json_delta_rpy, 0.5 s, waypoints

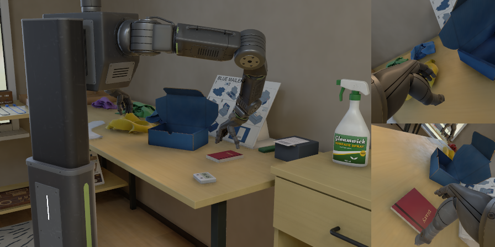R 457 -275 53, 0 0 -100, 30 95 0, 81, tips 13 -18 99, 17 94 102, 3 98 101, -10 98 98, -23 94 81. L 460 244 127, 0 -17 -98, -100 -1 0, 45, tips 13 -11 105, 18 -68 105, 3 -68 106, -10 -69 102, -23 -70 92. Base. Camera -928 -1033 478, 81 55 -21, 56 -83 0

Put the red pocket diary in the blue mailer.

{"right": {"position": {"x": -12.8, "y": 7.9, "z": 0.5}, "rotation": {"roll": 0.0, "pitch": 0.1, "yaw": -5.3}, "thumb": {"thumb_x": 0.0, "thumb_y": 0.5, "thumb_z": 0.0}, "index": {"index_x": 0.3, "index_y": 3.5, "index_z": -3.0}, "middle": {"middle_x": 0.0, "middle_y": -0.2, "middle_z": 0.1}, "ring": {"ring_x": 0.1, "ring_y": 0.1, "ring_z": -0.1}, "little": {"little_x": -0.5, "little_y": 2.4, "little_z": -1.5}}, "left": {"position": {"x": 0.1, "y": 0.2, "z": 0.0}, "thumb": {"thumb_x": 0.2, "thumb_y": -0.7, "thumb_z": 0.1}, "index": {"index_x": 0.8, "index_y": -0.3, "index_z": 0.1}, "middle": {"middle_x": 0.0, "middle_y": -0.3, "middle_z": 0.1}, "ring": {"ring_x": 0.0, "ring_y": -0.4, "ring_z": 0.0}, "little": {"little_x": 0.0, "little_y": -0.5, "little_z": -0.3}}, "base": {"forward": 0.2, "left": -0.1, "turn_left": 0.0}}
